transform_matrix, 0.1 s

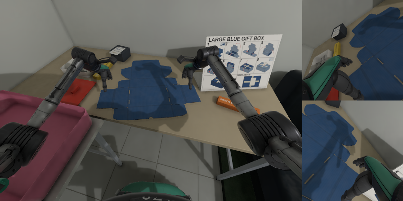R 656 -166 878, -15 -3 -99, 97 16 -15, 96, tips 15 -12 123, 21 106 124, 4 106 125, -13 107 122, -28 104 102. L 605 277 888, -13 -2 -99, -99 -8 13, 96, tips 15 12 123, 21 -106 124, 4 -106 125, -13 -107 122, -28 -104 102. Base. Head 3 45. Camera 119 5 1331, 65 4 -76, 6 -100 -1
right matrix: -0.163 0.975 -0.152 0.656 0.987 0.161 -0.025 -0.166 0.000 -0.154 -0.988 0.878; gripper: 0.096; thumb: 0.015 -0.012 0.123; index: 0.021 0.106 0.124; middle: 0.004 0.106 0.125; ring: -0.013 0.107 0.122; little: -0.028 0.104 0.102
left matrix: 0.086 -0.988 -0.129 0.605 -0.996 -0.085 -0.016 0.277 0.004 0.130 -0.991 0.888; gripper: 0.096; thumb: 0.015 0.012 0.123; index: 0.021 -0.106 0.124; middle: 0.004 -0.106 0.125; ring: -0.013 -0.107 0.122; little: -0.028 -0.104 0.102
base: 0.000 0.000 0.000
head: 0.061 0.779

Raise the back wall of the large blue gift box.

right matrix: -0.179 0.975 -0.130 0.673 0.984 0.177 -0.023 -0.162 0.001 -0.132 -0.991 0.874
left matrix: 0.090 -0.988 -0.127 0.613 -0.996 -0.088 -0.016 0.273 0.004 0.128 -0.992 0.877
